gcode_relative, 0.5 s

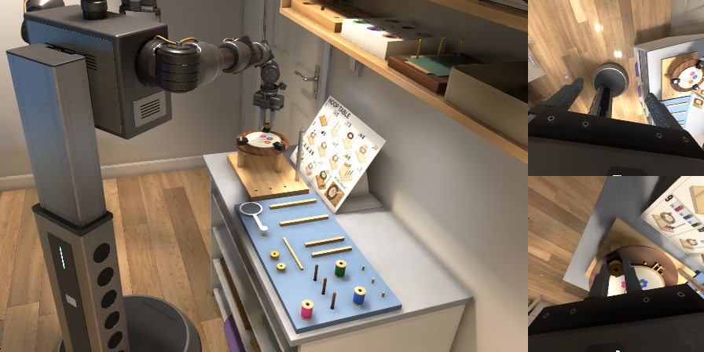R 680 -159 162, 0 0 -100, 12 -99 0, 25. L 421 222 498, 0 0 -100, 42 -91 0, 110. Base. Camera -809 -1058 930, 74 45 -50, 54 -84 5

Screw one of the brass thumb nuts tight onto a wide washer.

T1 G91 G1 X0.3 Y-0.1 Z-0.2 A0.0 B0.0 C-30.5 S0.0
